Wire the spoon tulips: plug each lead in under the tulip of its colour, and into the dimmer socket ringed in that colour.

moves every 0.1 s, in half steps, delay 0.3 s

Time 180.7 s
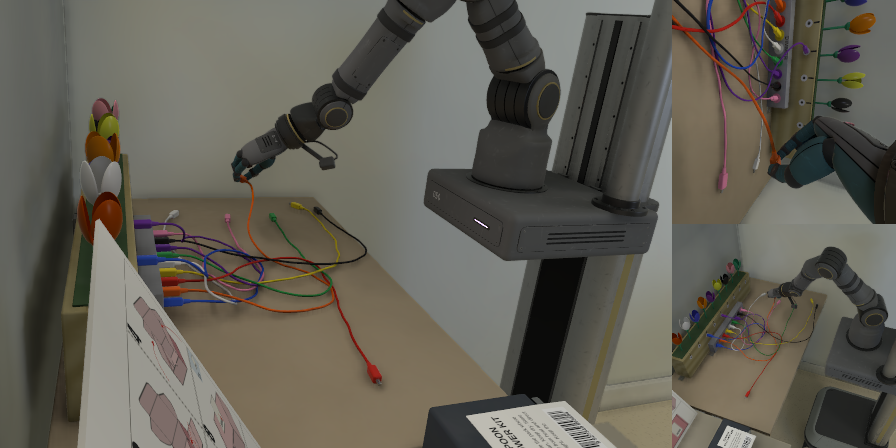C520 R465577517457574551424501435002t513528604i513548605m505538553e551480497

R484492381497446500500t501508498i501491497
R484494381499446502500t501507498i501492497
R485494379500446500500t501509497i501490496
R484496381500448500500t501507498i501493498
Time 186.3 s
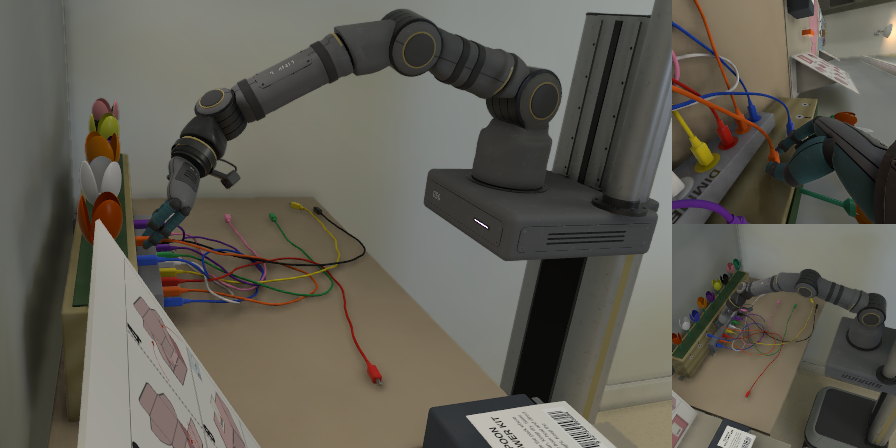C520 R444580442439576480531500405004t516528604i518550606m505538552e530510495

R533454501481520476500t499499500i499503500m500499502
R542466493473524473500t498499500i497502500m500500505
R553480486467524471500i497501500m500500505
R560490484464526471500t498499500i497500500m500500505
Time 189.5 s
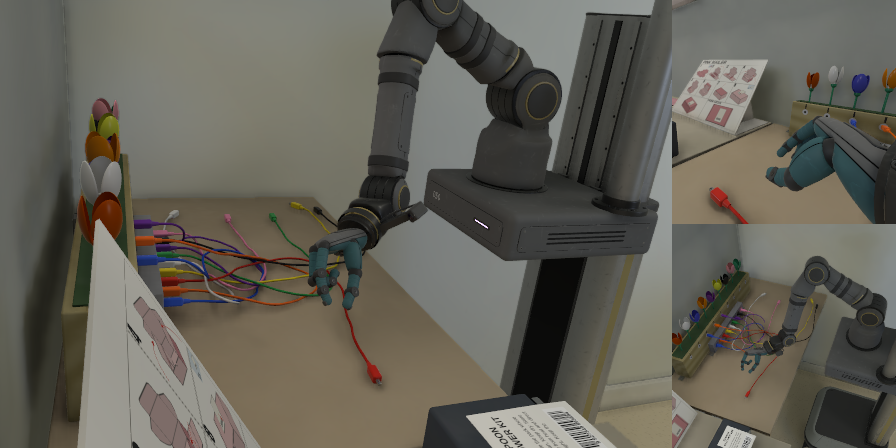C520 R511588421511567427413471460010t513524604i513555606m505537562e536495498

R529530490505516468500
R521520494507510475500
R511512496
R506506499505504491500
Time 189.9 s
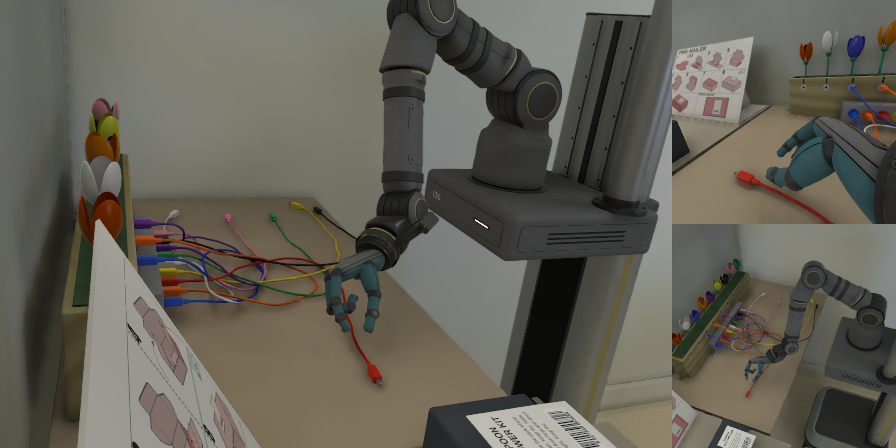C520 R517595418517563425405490470010t513524604i513555606m505537562e535499496

hold
hold
R500498500500500500500
hold
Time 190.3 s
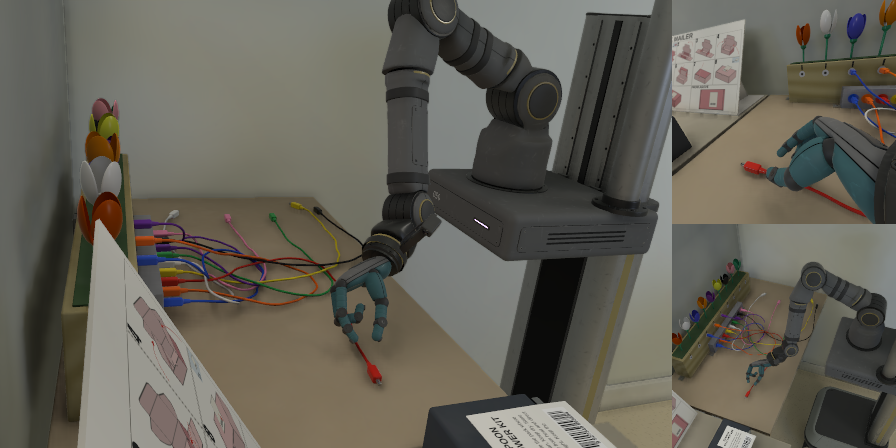C520 R520597418520564426404500474010t513524604i513555606m505537562e535499495

R500498497
R503502487
R507508472
R511520458
R515532450
R512532460
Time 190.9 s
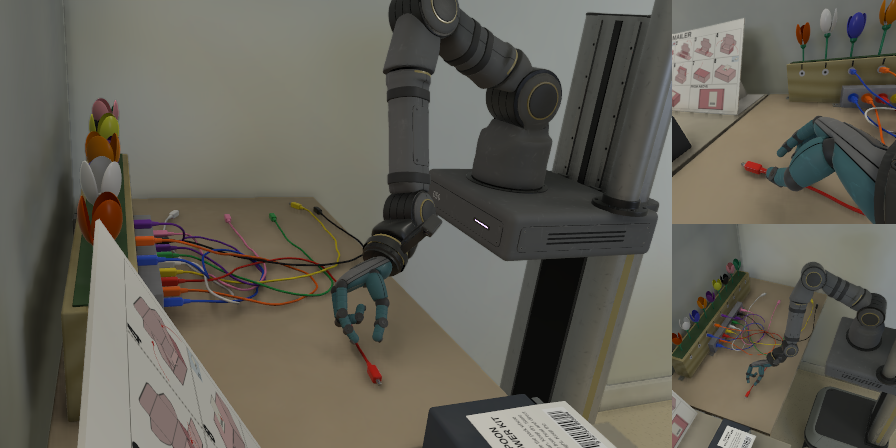C520 R520597417520564426403500474010t513524604i513555606m505537562e535499494

R507528475
R503518490
hold
hold
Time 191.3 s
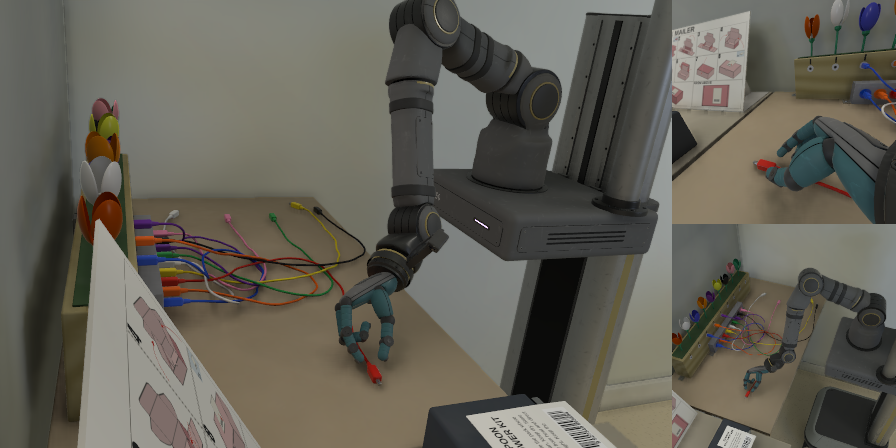C520 R522601410520564426403500474010t513524604i513555606m505537562e536503489

hold
hold
Rt500504500i500495500
hold
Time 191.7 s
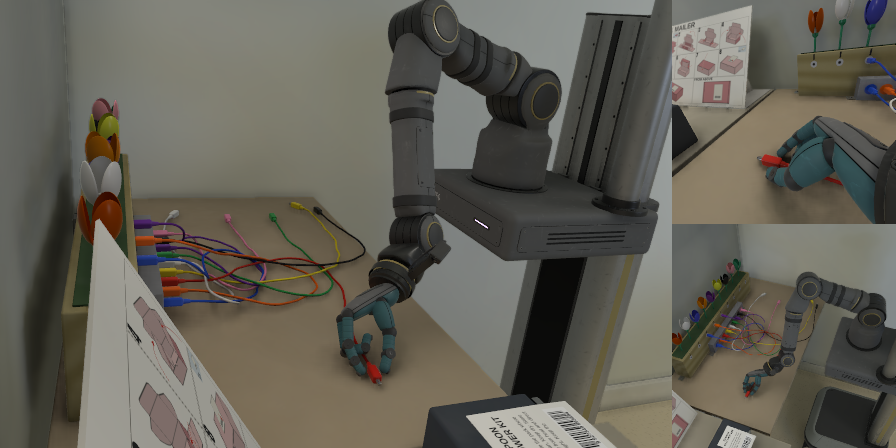C520 R522603409520564426403500474010t513524604i513555606m505537562e536506488

Ri501494500
Rt500504500i501494500
Ri501494500
Rt499502500i500496499
Rt500508497i501490496m500500499
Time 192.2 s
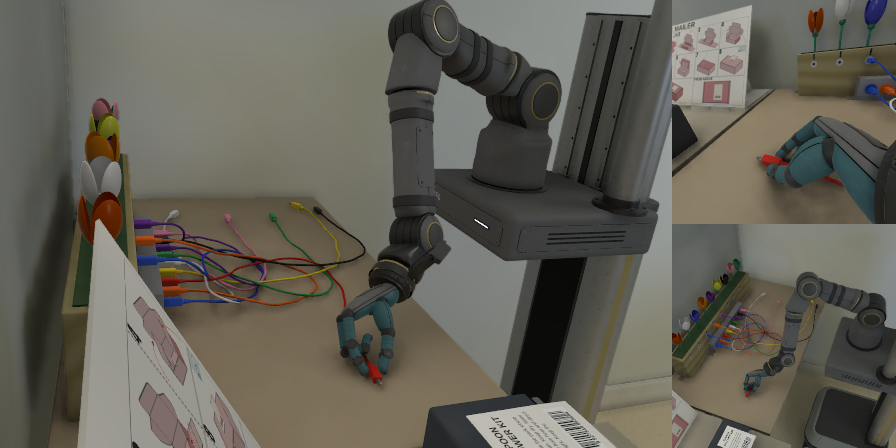C520 R522603409520564426403500474004t513527604i513550606m505537562e536506488

Rt500510496i501489495m500500497
R497490500498502499500t500508497i501492497
R496476502498504496500t500510497i501491497m500500497
R494458501496510492500m500500497
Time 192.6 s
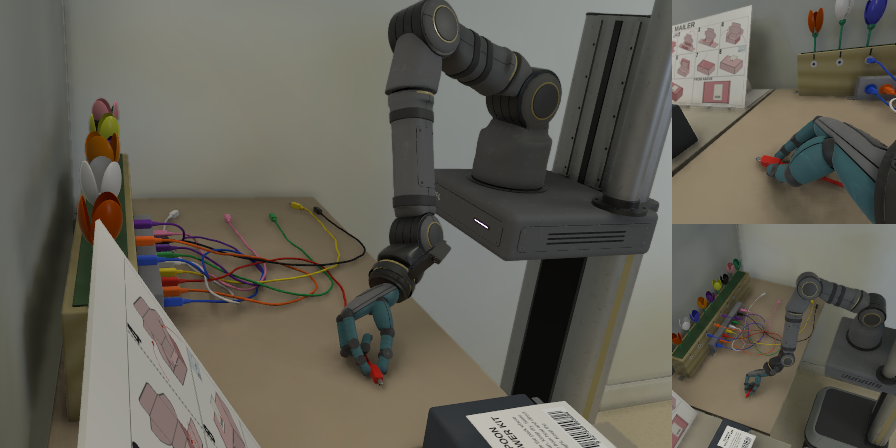C520 R522603409520564426403500474002t513527604i513547606m505537561e536506488

R493442502493518486500
R489434501488526480500
R482434500486534476500t501509498m500500498
R473438498484538472500
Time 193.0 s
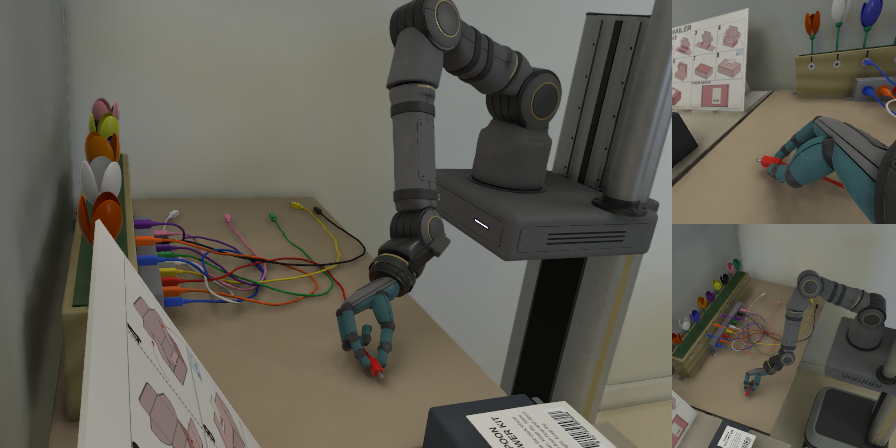C520 R522600409519563425403502476002t513528604i513548606m506537558e536504489

R465442495486540470500
R457446493484540469500m500500498
R448450491484540469500
R444452490483540470500
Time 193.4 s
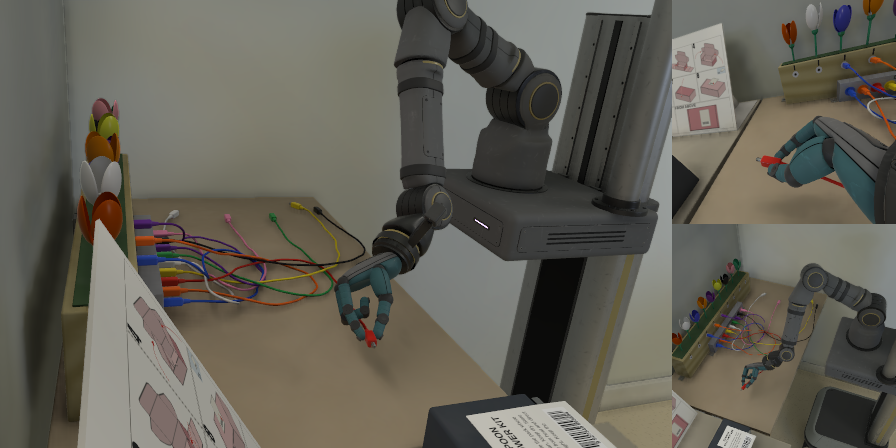C520 R519590408513556418401513493002t513528604i513548606m506537556e538497491

R441454490483540470500m500501498
R439458489483540470500
R436462489484540469500
R435470488484540469500
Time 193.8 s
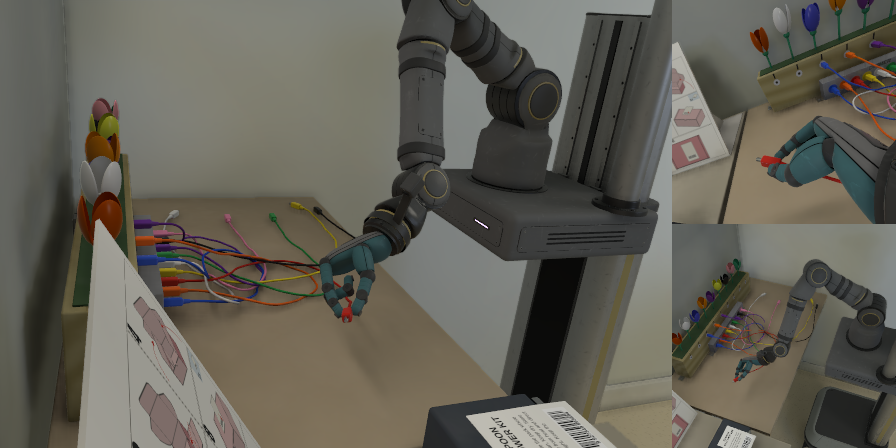C520 R511583407504547412405529511002t513528604i513548606m506537554e540493493

R435474488484540469500
R432480488484540469500
R430486487486540470500t502510497
R429490486486540470500
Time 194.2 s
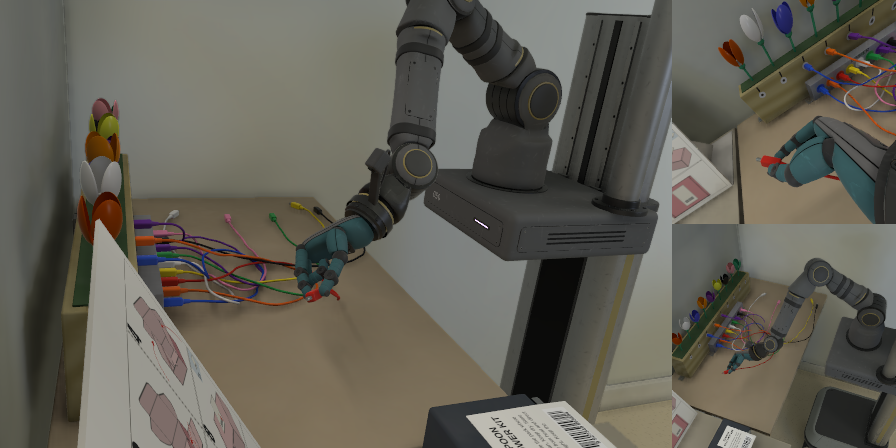C520 R501577405492540409415545527002t513528604i513548606m506538553e541491494

R426492486484542472500t502509497
R427494484483542470500t501511496i502489496
R427496484483542470500t501509497i502491497
R427500484483540470500t501511497i502489496
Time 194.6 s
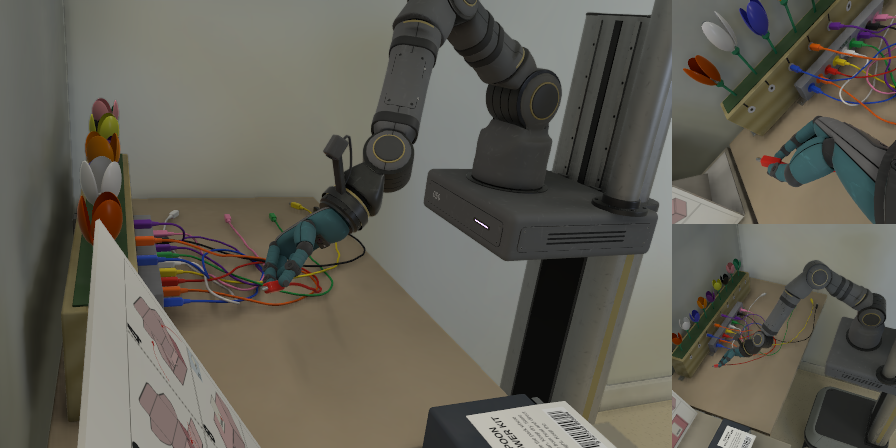C520 R491575403479535409430559539002t513528604i513548606m506538553e541493491

R431504483484540469500t501509498i502491497
R434510482484540469500
R439520483484540469500
R446528487483538470500t501509497
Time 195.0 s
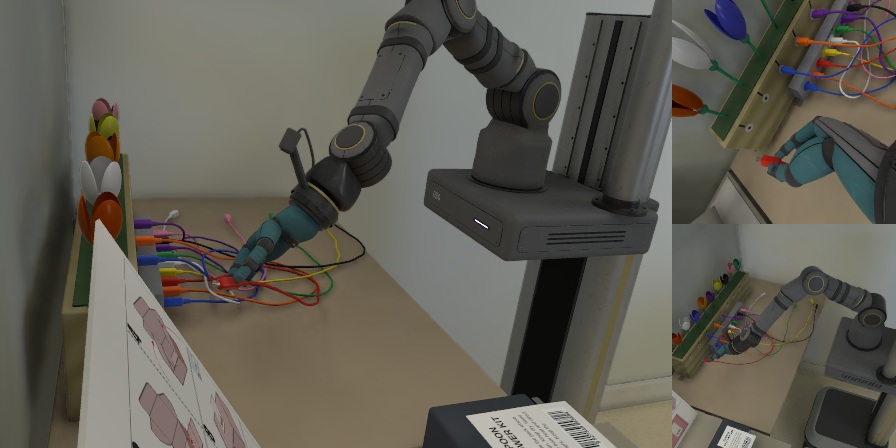C520 R479574400465532412449572547002t513529604i514548606m506538553e541497487

R455532489485534475500
R466530491488528480500
R478522495491520485500
R487514497
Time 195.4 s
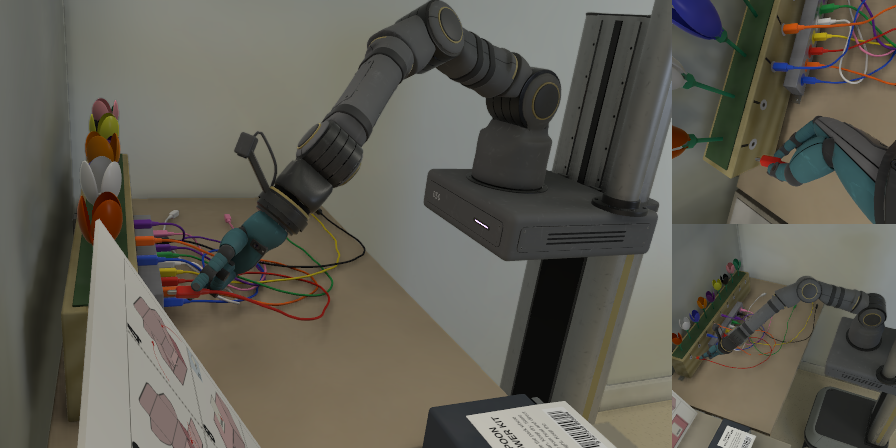C520 R469577398452531418471583548002t513529605i515548606m506538553e537507485

hold
hold
R499500502
hold
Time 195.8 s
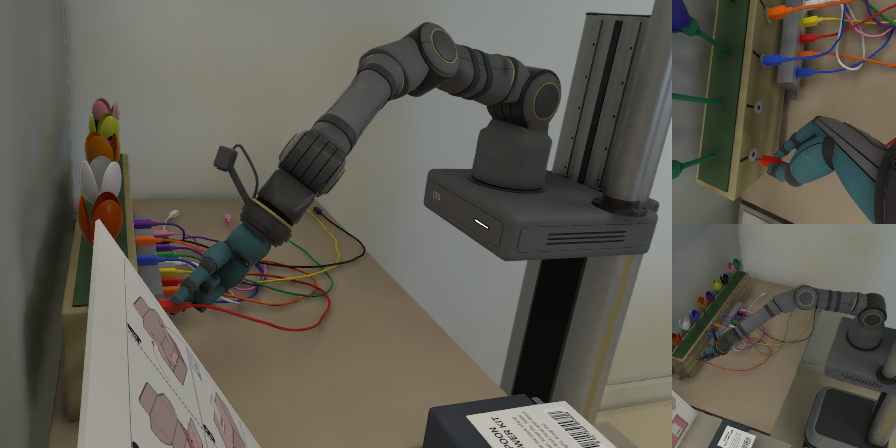C520 R466581397446532422483587547002t513529604i515548606m506538553e536515483

hold
R497500500502504494500t502511497i501489496
R496500502503506490500i501488496
R494500501504506485500t502511496
R494500501505506488500
R493500499
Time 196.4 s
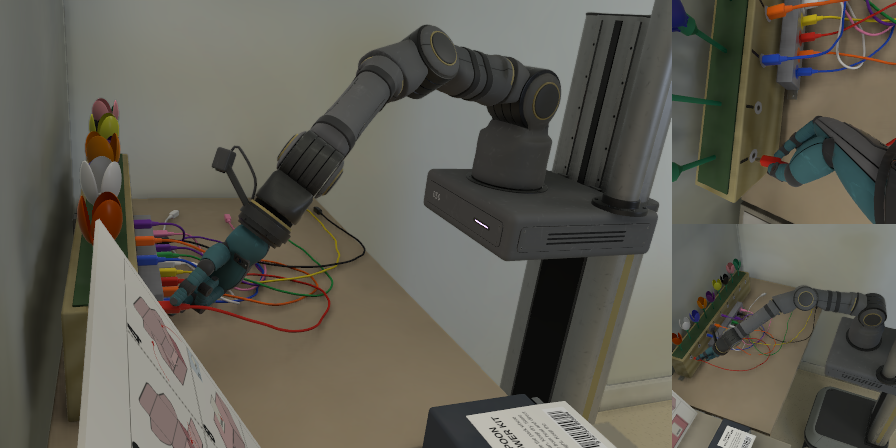C520 R465581397446532422483587547002t513529604i515548606m506538553e536516482

R490500500501502496500
R486498499
R484498497
hold
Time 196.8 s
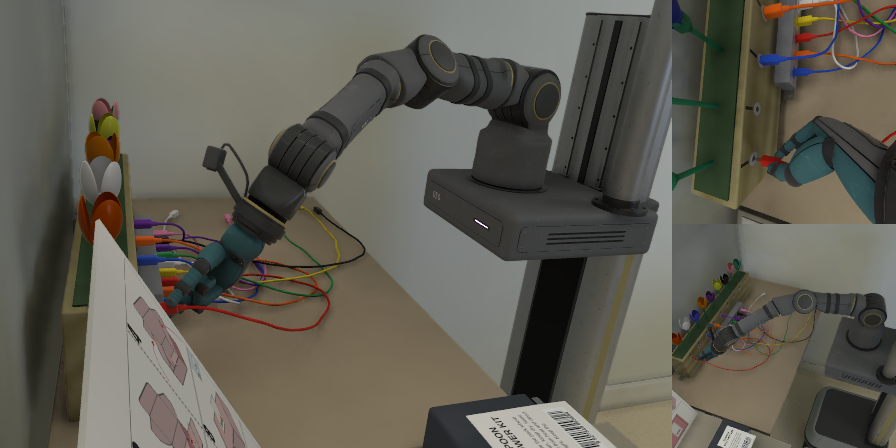C520 R465581397446537425490586549002t514529604i514548606m506538553e536520481

hold
Rt503513496i502485494
Rt503515495i502483493
Rt503517493i503480491
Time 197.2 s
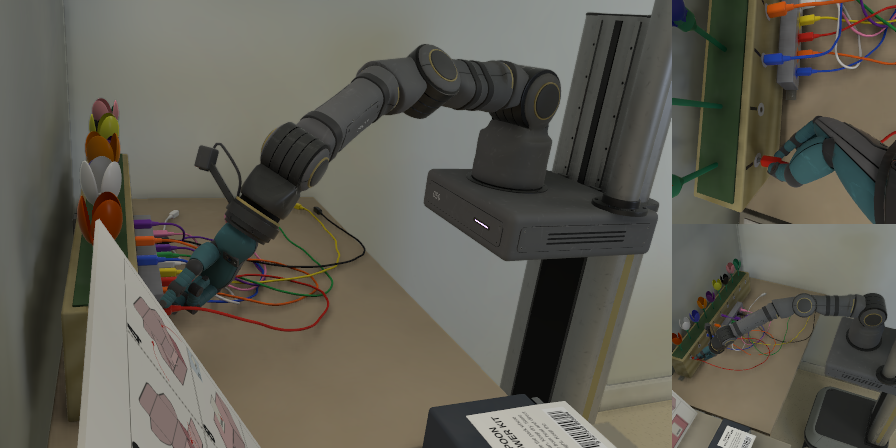C520 R463582396446538425491586549002t513529604i514548606m506538553e537523479

Rt504520492i504479490
Rt504522491i505477489
R496498502
R493498499t503521491i504478489
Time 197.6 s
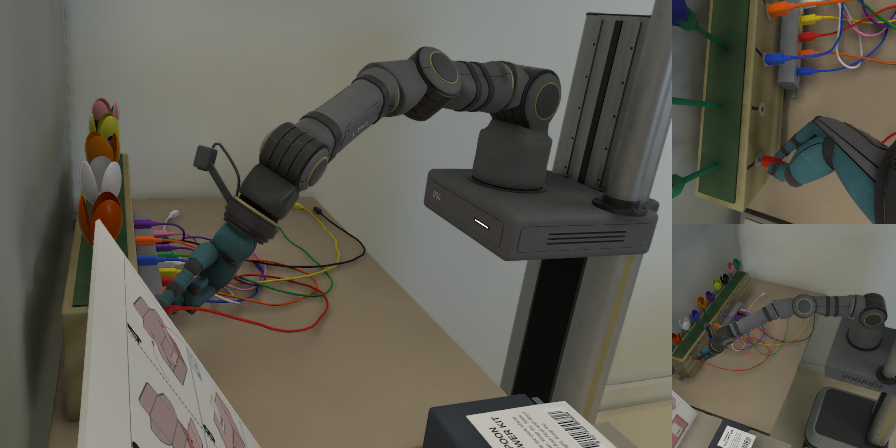C520 R463581396446538425491587549001t513529604i513548606m506538553e537524479

R491498498t503520492i504479490
R487498497
R485496496t504519493
R485496496i504480491
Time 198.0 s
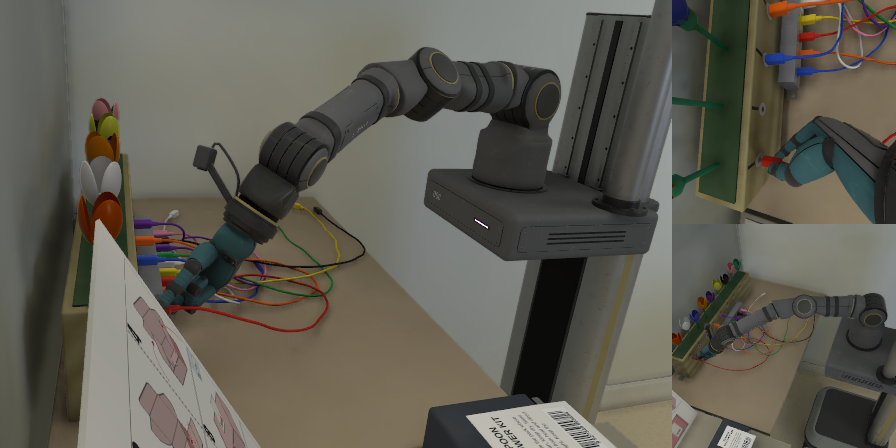C520 R463581396446538425491586549001t513530604i514547606m506538553e537524479

R485496496t504518493
hold
hold
Rt502516494
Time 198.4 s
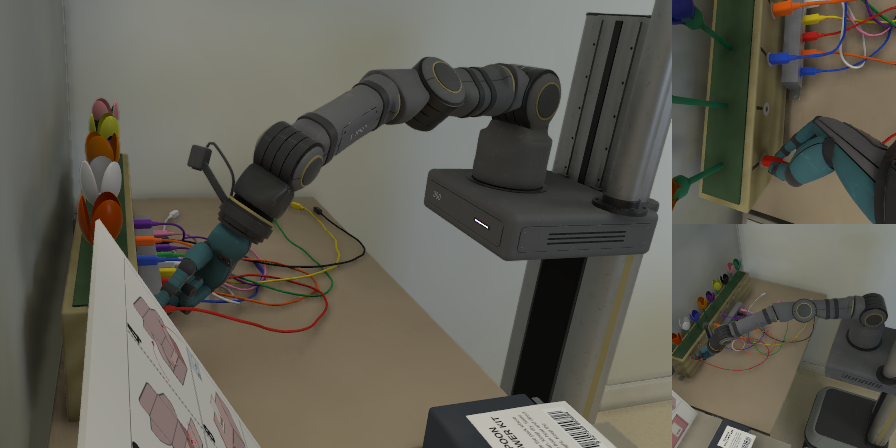C520 R461581395446538425492586550000t513530604i513548606m506538553e538527477

hold
hold
R496498499t502513495i503483493
R499498502t501505499i501493498
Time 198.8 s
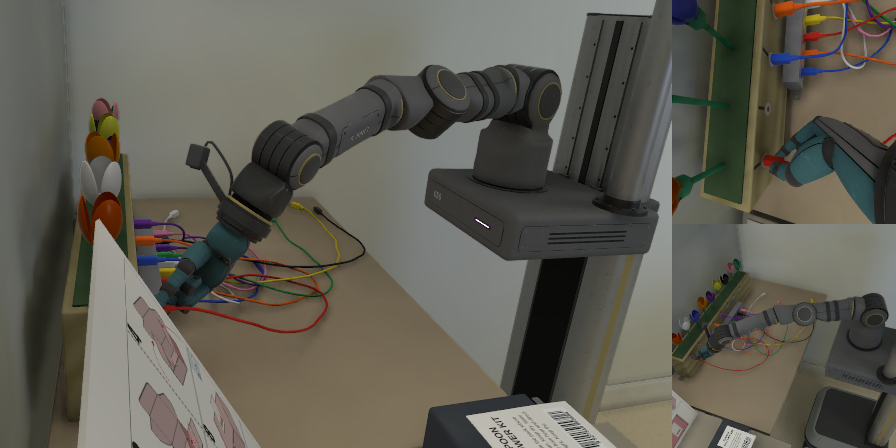C520 R461581395446538425492586550000t511531603i513549606m506538553e540530475

R503498503t500499500i500501500
R505498507t500498500
R506490518t500498500i500501500
R509482536503502500500t500498500i500501500
R514470565508506499500t500495500i499505499m500500501
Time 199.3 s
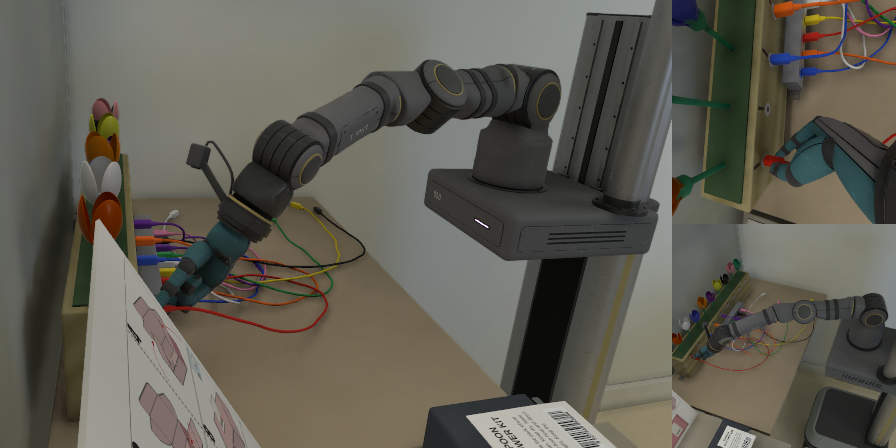C520 R461581395446538425492586550001t511530604i513550606m506538553e539528477

R519464596515512497500t501495501i500505499m500498503
R528466627522518495500i500504499m500499506
R533472652528522494500i500501500m500499504
R538476668532526495500m500498504e518382569
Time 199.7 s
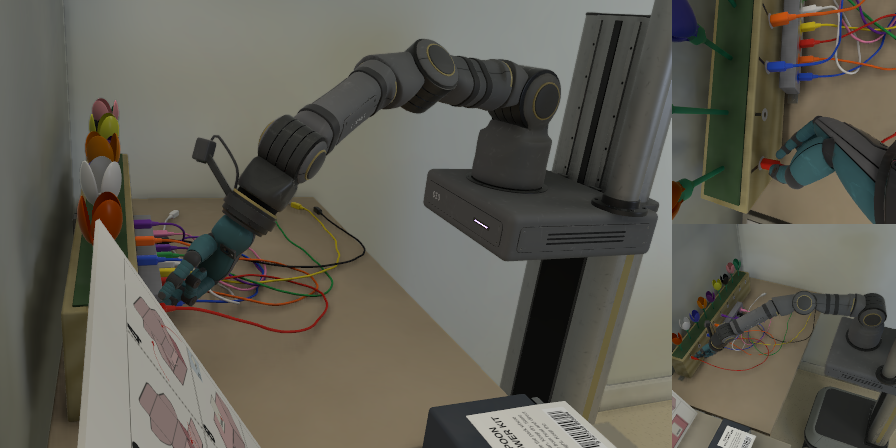C520 R462579399445538426492586550005t511528604i513552606m506538553e535519482

R540480675533526494500t501500500i500499500m500500505
R540482678535528495500
R540486678535528495500
R542490676535528495500
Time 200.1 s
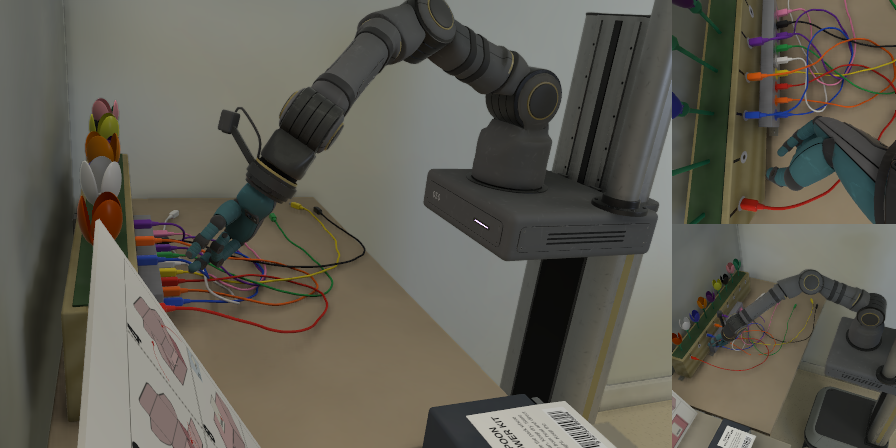C520 R466575419439547436499580561010t512524605i513556606m506537558e535502493

R542498676533528494500
R540506675533528494500
R540512675533528494500
R538516674535528492500
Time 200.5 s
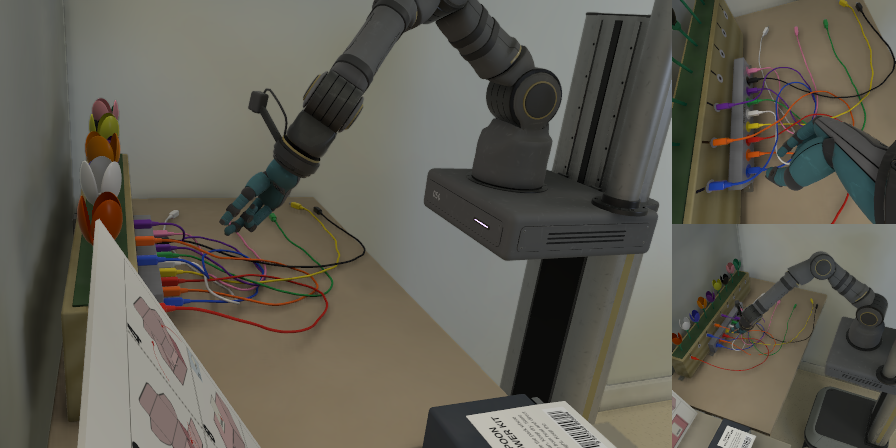C520 R472573445433558454509568573010t513524604i513555605m506537562e540488502

R540518672533528494500
R540518672535528495500
R540520672535528495500
R540518672535528495500
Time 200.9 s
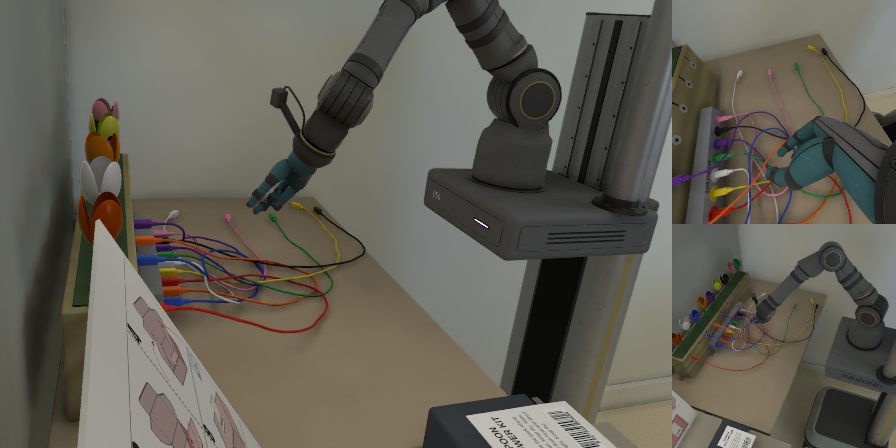C520 R478574472430566474522555581010t513524604i513555605m506537562e545480508

R540520672533528494500
R538520671533528494500
R538520671533528494500
R537524670533528494500
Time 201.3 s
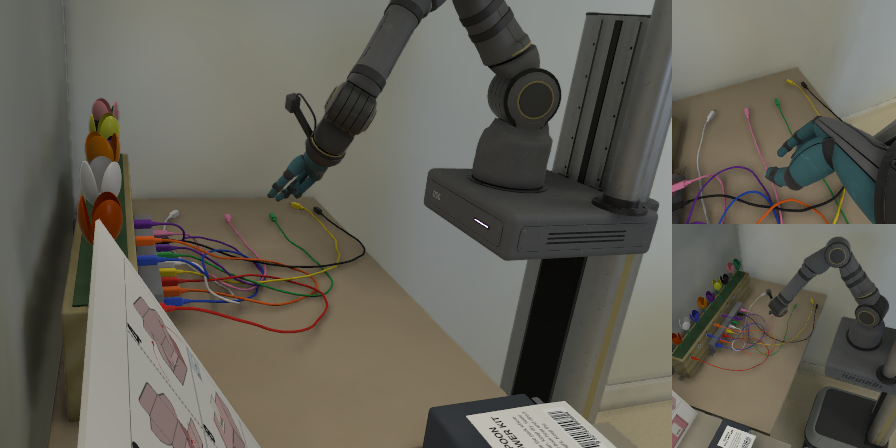C520 R484577498429571496535539585010t513524604i513555605m506537562e548477512

R538528668533528494500
R537544663535528495500
R535562653535528495500
R530574633532524495500
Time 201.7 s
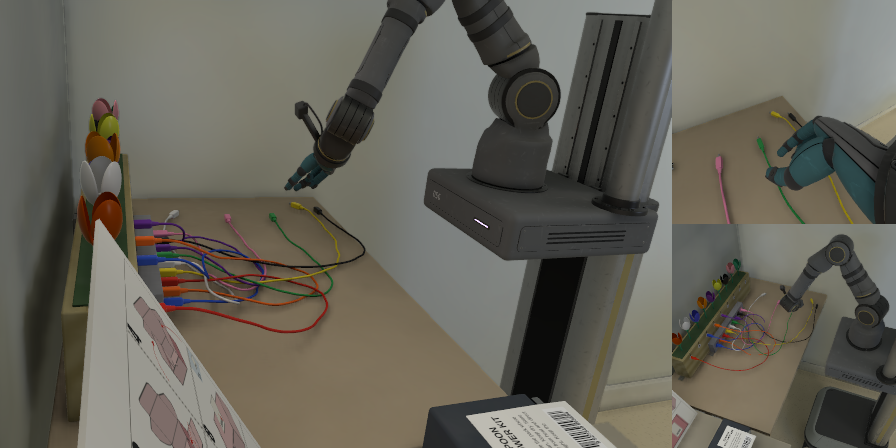C520 R490581524432571518548524585010t513524604i513555605m506537562e547478515

R523576607527520496500
R518562576520514498500
R512546551514510499500
R507528529
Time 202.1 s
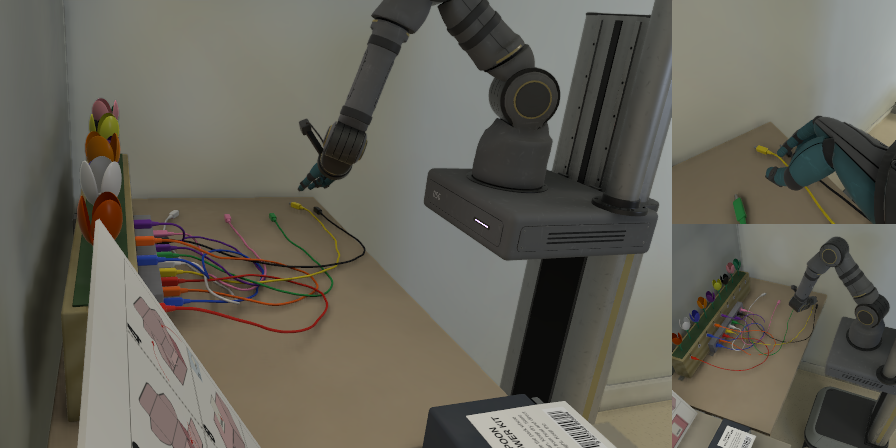C520 R496588548439568540560508580010t513524604i513555605m506537562e539485518

hold
hold
hold
hold
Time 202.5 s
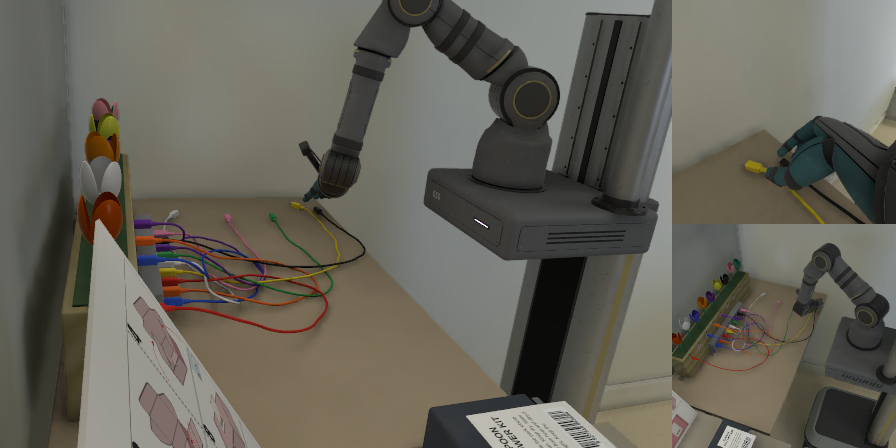C520 R498597559442565550565500576010t513524604i513555605m506537562e532494519

R487504510
R476508519
R463520529
R459532534
R466534526
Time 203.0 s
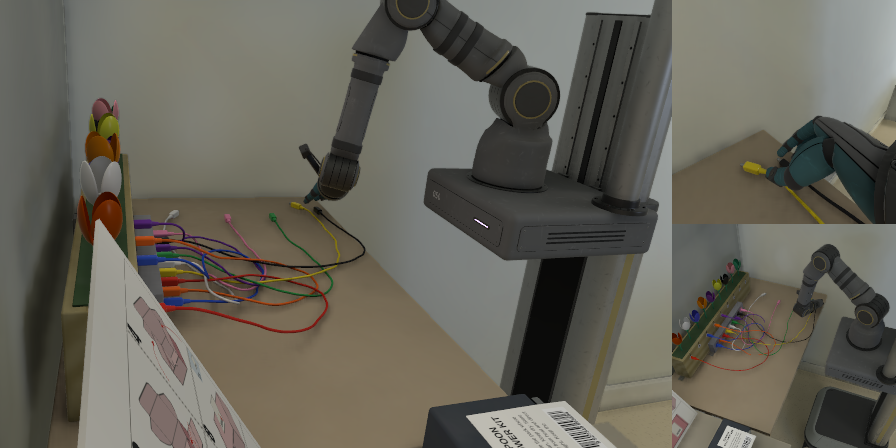C520 R498597560442564550565499576010t513524604i513555605m506537562e532495519

R479530516499500502500
R489518507
hold
hold
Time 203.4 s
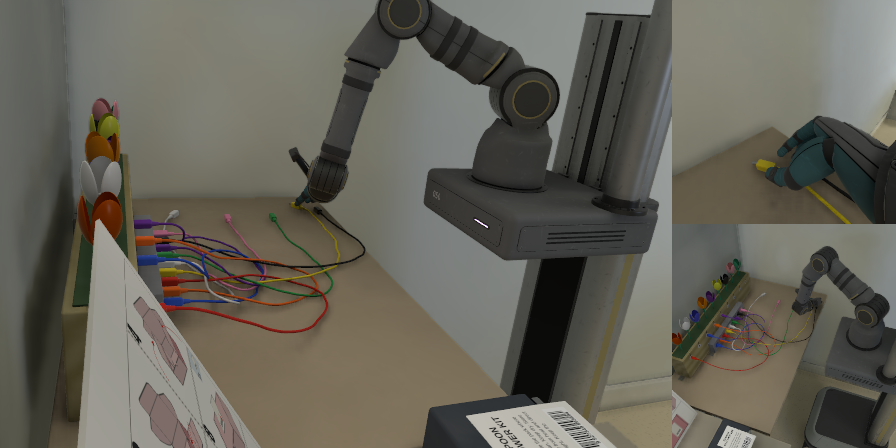C520 R493601564443565550566499575010t513524604i513555605m506537562e529500521

hold
Rt500502500i500497500
Rt499505500i500495500
hold
Rt499505500i500494500
Rt500505500i501494500
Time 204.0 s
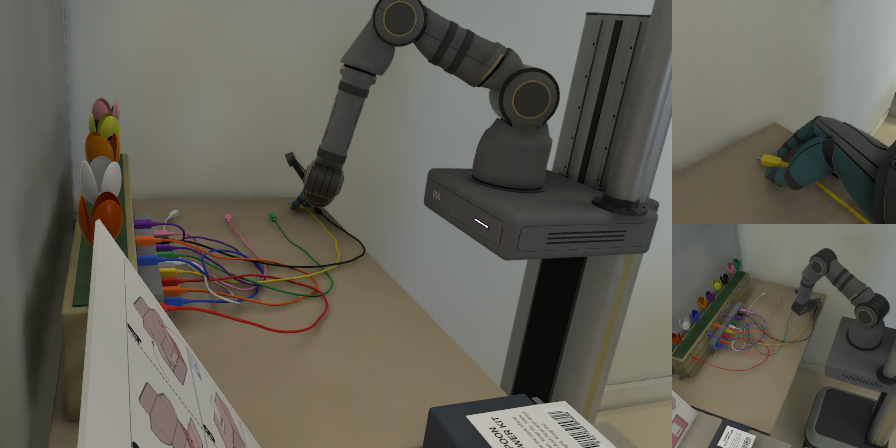C520 R492603565442564550566500575010t513524604i513555605m506537562e528502521

Rt500505500i501494500
Rt500504498i501495498
Rt500511496i502488495m500500498
Rt501518492i503482491m500500497
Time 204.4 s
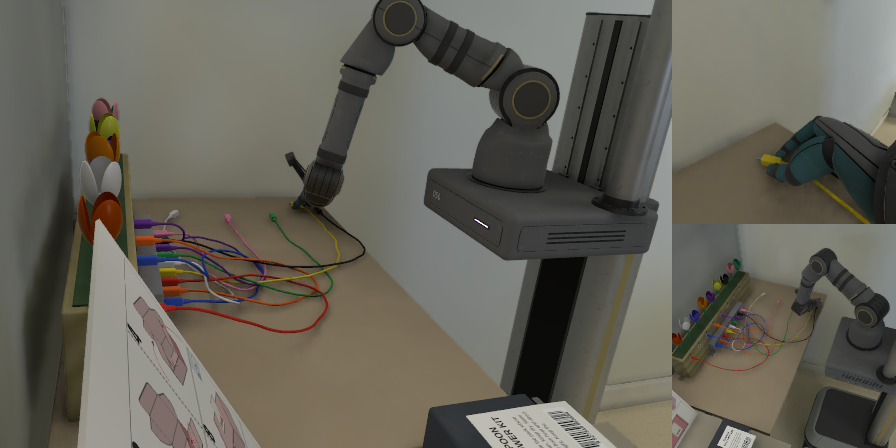C520 R492603565442564550566500575003t513528605i513550606m506537562e528502521

Rt500514495i502487495
R500498500m500500497
R497484497500498500500m500500497
R495464491500496500500
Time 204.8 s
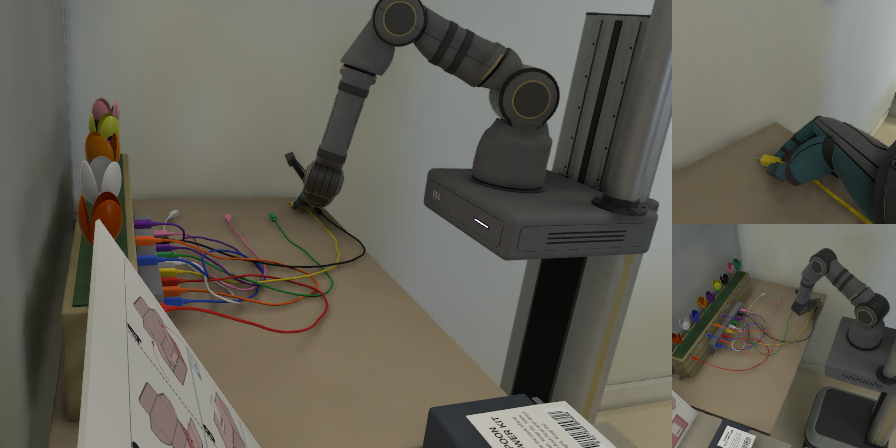C520 R492603565442564550566500575001t514529604i514548605m506537561e528502521

R488436477500488500500t501510497i502490497m500500497
R480414461500478500500t501508497i501492497e542426493
R463404431500468500500t501508498m500500498
R446406402500460500500m500500498
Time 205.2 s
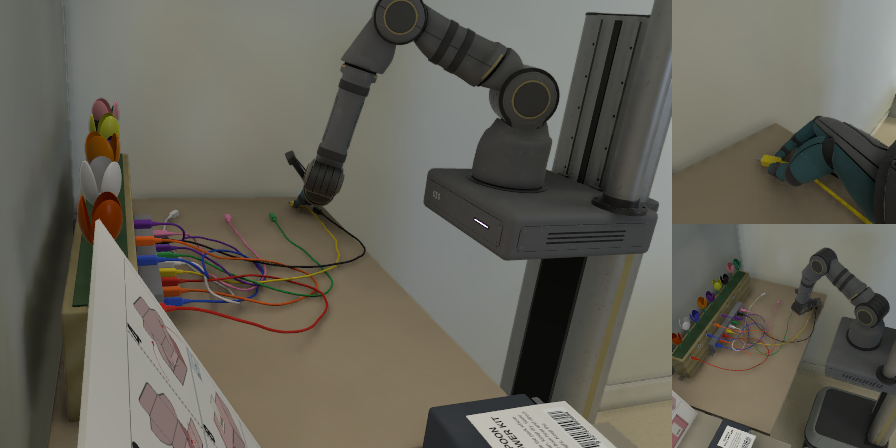C520 R491602565442564550565500576001t513530604i513548605m506537557e529500521

R432416377500456500500m500500498
R424426363500454500500
R422438356500454500500
R419448353500452500500
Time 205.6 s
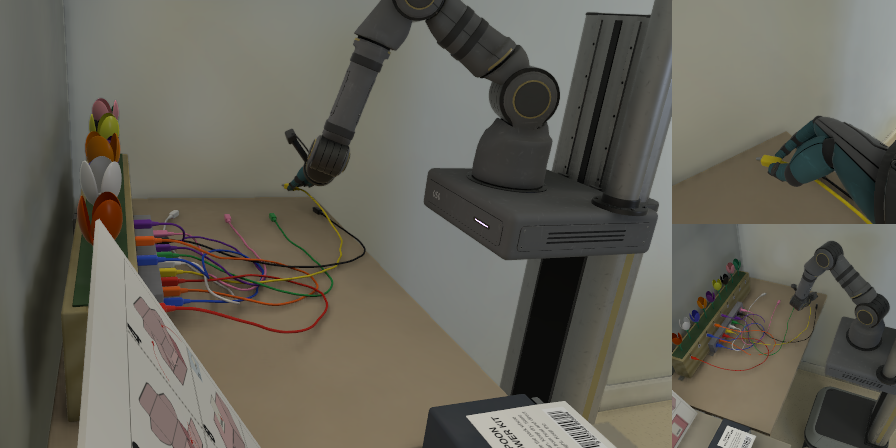C520 R487589556436565541555501584001t513529604i513549605m506537555e535490519

R417458349500452500500
R415468348500452500500
R415476345500454500500
R415484345500454500500t502510497i501490497m500501499
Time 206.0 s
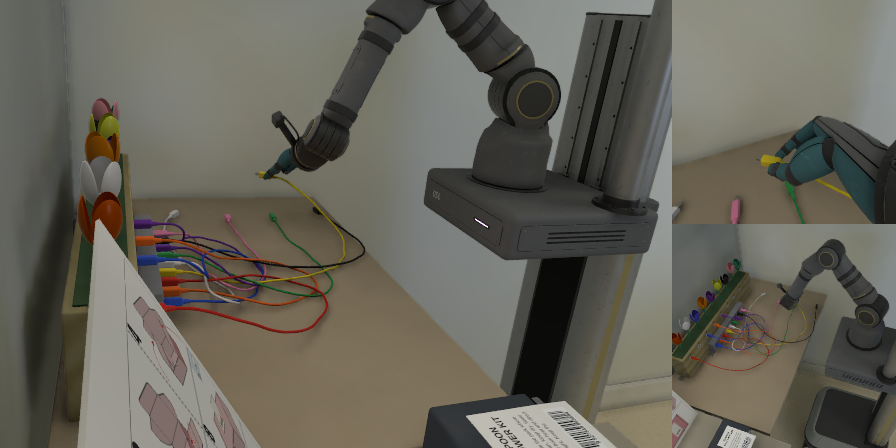C520 R475579535428565525533500594001t513529605i513549605m506537554e540484513

R415488345499454502500t502512496i502488496
R414492347499452502500t503514495i503487495
R411500350499452502500t503516494i503485494
R409510358499452502500t503517493i503483493
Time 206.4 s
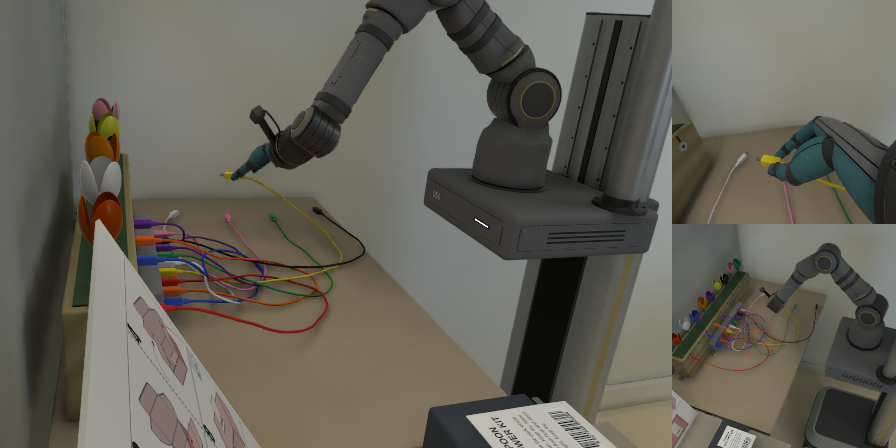C520 R462575511424565508510500600001t513529605i513549605m506537553e539486508

R415524383499456502500t502518493i502482492
R425536415500462500500
R444536449500472500500
R462530474
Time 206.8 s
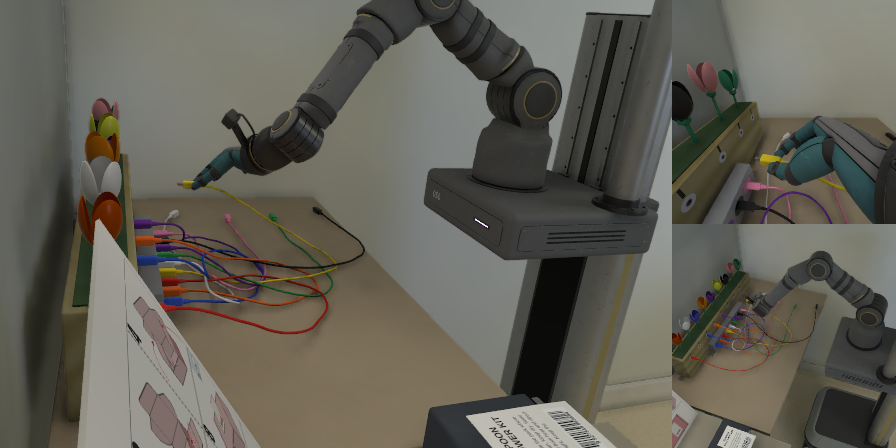C520 R449574488425565489486500599001t514530604i515548606m506538553e536493502

R479520491499490502500
R490510497t503515494i503485494
Rt502509497i501491497
Rt502507497i501492497
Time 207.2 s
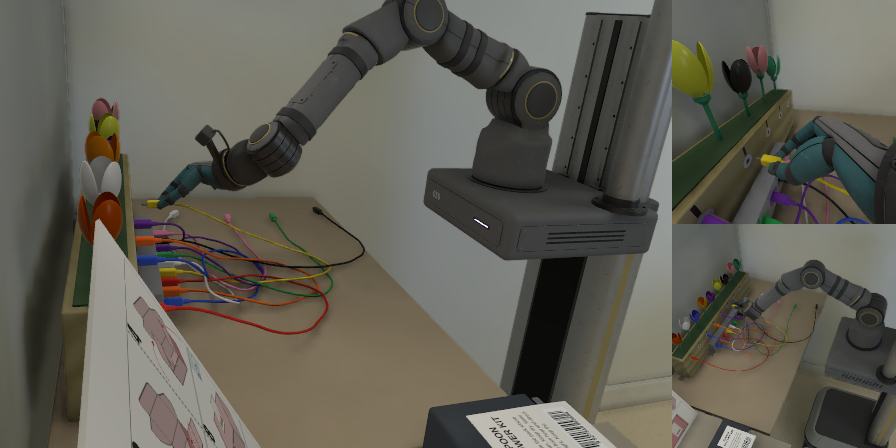C520 R439579476428565477470500595001t513530604i513548605m506538553e532502499

hold
hold
R497500500501504498500t501510497i501491497
R496500499502506494500i502490497
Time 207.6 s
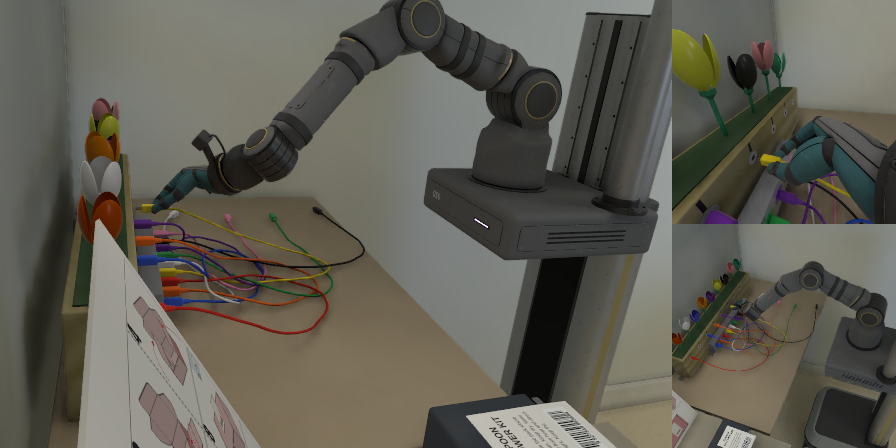C520 R438580476428564475468500595002t514529604i513549606m506538553e531503499

R493500496t501511497
R488500495501504496500
R487500494
R487500494500502500500i501489496
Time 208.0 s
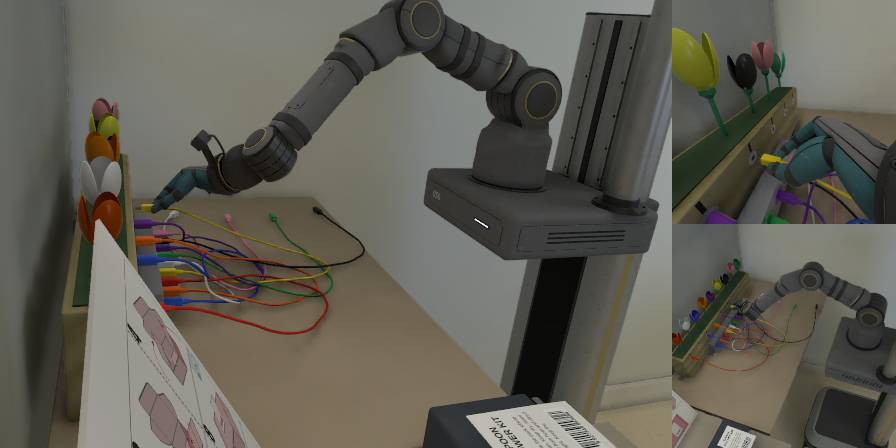C520 R438581476428565476469500595002t514529604i513549605m506538553e531504499

R488500495
Rt501511496i502488495
hold
Rt502513495i503486494
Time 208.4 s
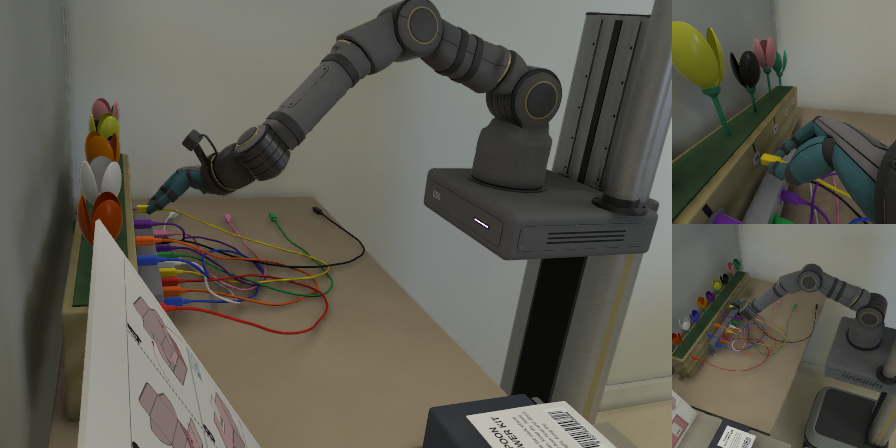C520 R436581475429566478471500596001t514530604i514549606m506538553e530506498

Rt502516494i502483493
Rt503518493i503481492
Rt503520491i504479490
R496500499
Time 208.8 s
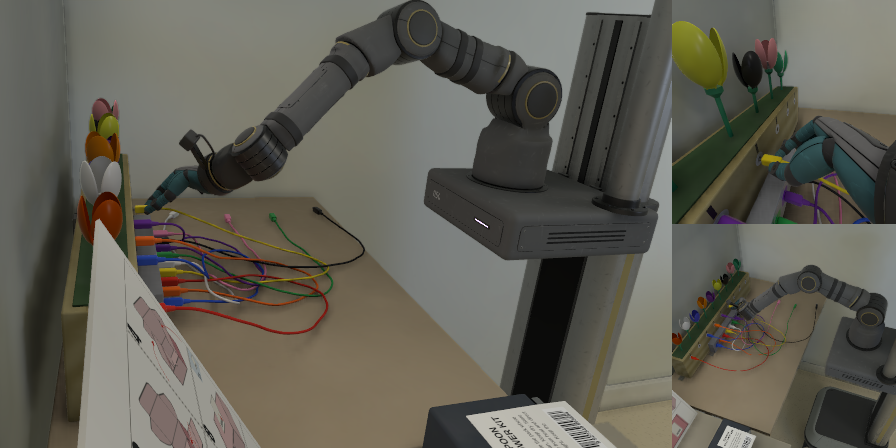C520 R435581475428566478471500596001t513530604i514549605m506538553e530507498

R493500496t503519492i504480491
R489500494t503518493
R488502493i503481491
R486502491t503517493i503481492
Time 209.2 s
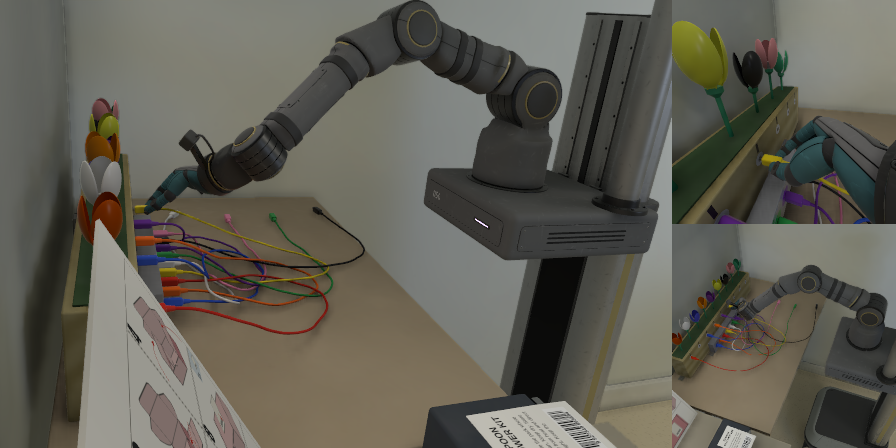C520 R435581475428566478471500596000t513531604i513549605m506538553e530507498

R488502493i503481492
Ri500481491
hold
Rt505517493i503482492
